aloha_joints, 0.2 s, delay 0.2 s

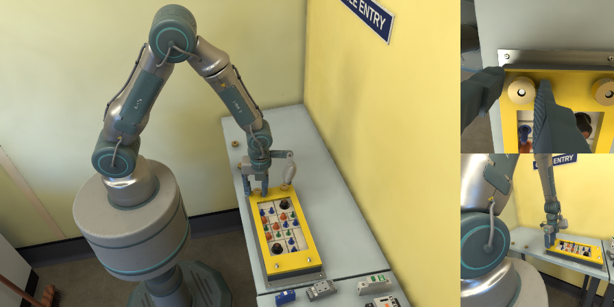R joints 24 31 127 -1 23 101, 415 -174 60, -1 0 -100, 82 -57 0, 38. Torso joints 234. Base. Camera 40 -889 973, 27 69 -67, 89 -45 -11
[0.422, 0.532, 2.214, -0.010, 0.397, 1.760, 0.42, 0.234, 0.000, 0.000, 0.000]

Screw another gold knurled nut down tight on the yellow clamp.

[0.388, 0.526, 2.231, 0.002, 0.386, 0.802, 0.42, 0.234, 0.000, 0.000, 0.000]
